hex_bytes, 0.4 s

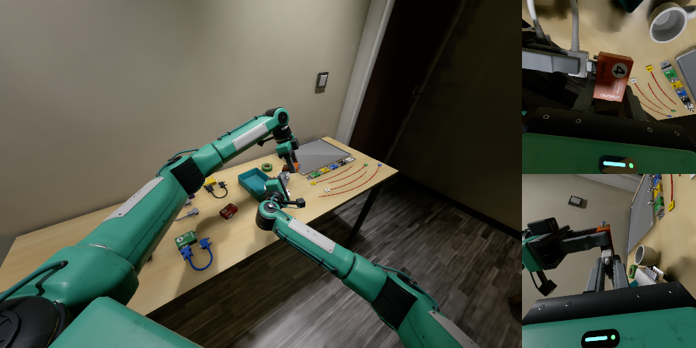R 92 441 568, 34 1 94, 38 91 -14, 14. L 137 421 612, 40 91 -14, 34 0 94, 44. Camera 597, 0 60 80, 100 0 0

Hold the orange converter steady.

7F183F81E800800800FFF7FD7FC7FE7FC7FF7F3B77
